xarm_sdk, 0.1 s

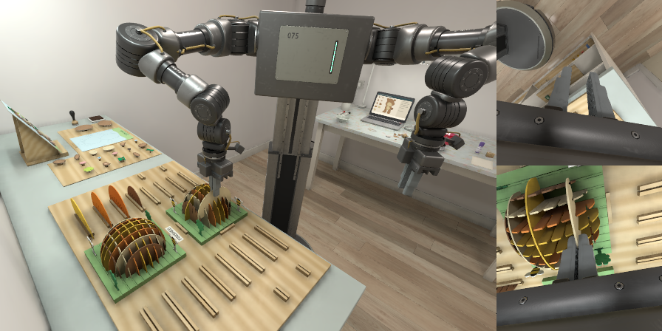R 426 -256 136, 1 0 -100, 60 80 0, 1. L 455 272 243, 0 0 -100, 100 0 0, 22. Base. Camera 1065 -97 613, -86 -8 -50, -12 99 5
right.set_servo_cartesian([425.9, -256.2, 135.7, 180.0, 0.3, 143.1])
right.set_gripper_position(10)
left.set_servo_cartesian([454.6, 272.5, 243.0, 180.0, 0.0, 90.1])
left.set_gripper_position(167)
base.move(0.0, 0.0, 0.0)

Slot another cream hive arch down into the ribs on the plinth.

right.set_servo_cartesian([426.1, -256.1, 135.6, 180.0, 0.3, 143.1])
right.set_gripper_position(126)
left.set_servo_cartesian([454.9, 272.5, 242.9, 180.0, 0.0, 90.1])
